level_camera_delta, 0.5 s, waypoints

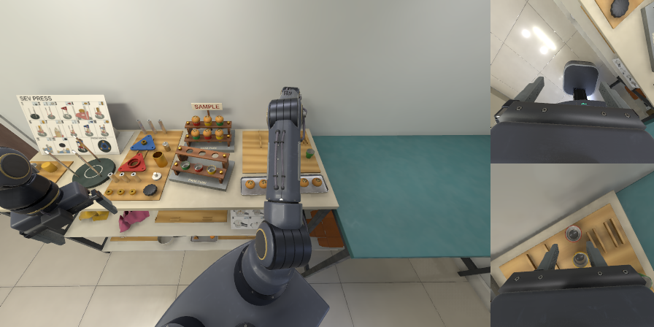R 226 588 773, 15 93 34, 91 0 -41, 55. L -406 437 163, 0 100 0, 75 0 66, 110. Base. Head -41 50. Camera 687, 0 77 64, 100 0 0

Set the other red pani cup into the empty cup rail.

R518524526504497498500 L500500500 B500500500
